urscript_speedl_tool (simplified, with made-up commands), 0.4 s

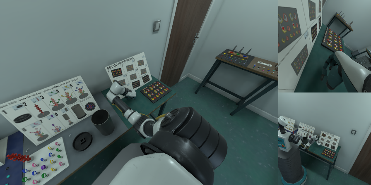R -66 643 517, 0 100 0, 87 0 49, 0, tips 17 38 106, 19 53 108, 6 44 67, -10 41 60, -22 40 54. Base. Head -48 47. Camera 664, 0 74 68, 100 -1 0

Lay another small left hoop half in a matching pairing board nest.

speedl(in_tool([-0.059, 0.186, -0.034, 0.00, 0.00, -0.17]), a=5)
rq_move(255)
set_thumb([0.000, 0.000, 0.000])
set_index([0.000, 0.000, 0.000])
set_middle([0.000, 0.000, 0.000])
set_ring([0.000, 0.000, 0.000])
set_little([0.000, 0.000, 0.000])
set_base([0.000, 0.000, 0.000])
set_head([0.00, 0.00])
